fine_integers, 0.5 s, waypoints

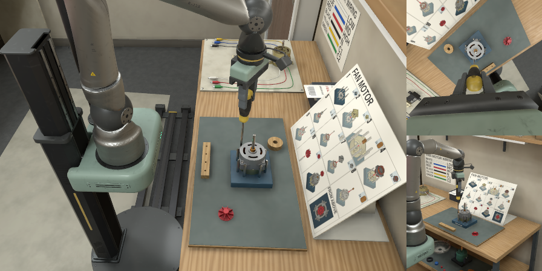R 413 -21 261, 0 -1 -100, -54 -84 1, 31. Base. Camera 342 -717 802, -5 72 -69, 100 5 -2
41269,-2077,26067,30084,-8850,24,3105,0,0,0

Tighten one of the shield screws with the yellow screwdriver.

41259,-1877,26067,30358,8112,-12,2172,0,-10,0
